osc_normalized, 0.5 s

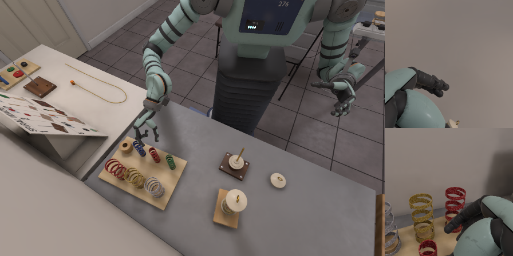R 537 -361 137, 59 35 -73, 51 -86 0, 23, tips 13 14 105, 13 64 105, 5 36 63. L 413 152 310, 39 -91 14, -92 -39 -1, 81, tips 13 10 103, 18 -89 104, 3 -89 105. Camera 784 -149 681, -51 -11 -85, -16 99 -3

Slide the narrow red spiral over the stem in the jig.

[0.112, 0.053, -0.135, 0.000, 0.000, 0.000, 0.43, 0.000, 0.000, 0.000, 0.000, 0.000, 0.000, 0.000, 0.000, 0.000, 0.000, 0.000, 0.000, 0.000, 0.000, 0.000, -1.00, 0.000, 0.000, 0.000, 0.000, 0.000, 0.000, 0.000, 0.000, 0.000]
